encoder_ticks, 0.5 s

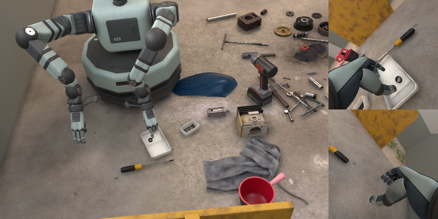R joints 117 36 40 111 36 28 -25, 543 -203 173, 6 0 -100, 100 0 6, 53, tips 13 6 104, 17 72 105, 3 72 105, -11 72 102. L joints 106 -8 33 106 51 29 43, 466 76 69, 1 -5 -100, -94 -33 0, 31, tips 13 -9 105, 13 -69 105, 5 -36 63, -8 -34 55. Torso joints 15. Camera 1550 200 1323, -70 -3 -72, 5 99 -9
3382,2461,2506,3305,2462,2367,1766,53,13,6,104,17,72,105,3,72,105,-11,72,102,3256,1954,2425,3257,2627,2376,2533,31,13,-9,105,13,-69,105,5,-36,63,-8,-34,55,15

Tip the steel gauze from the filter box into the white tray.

3382,2461,2506,3305,2462,2367,1766,53,12,6,104,18,71,105,3,72,105,-11,72,102,3305,1996,2383,3334,2687,2306,2545,31,13,-9,105,13,-69,105,5,-36,63,-8,-34,55,15
